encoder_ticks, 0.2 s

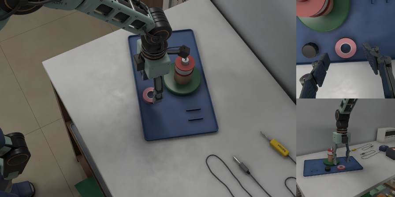R joints 2 47 0 88 0 44 -2, 589 -22 65, 1 0 -100, -1 -100 0, 73. Torso joints 399. Camera 320 -605 1143, 20 44 -87, 93 -36 3
2074,2588,2050,3052,2043,2546,2031,73,399

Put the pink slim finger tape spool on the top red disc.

2074,2591,2049,3047,2042,2552,2031,73,399
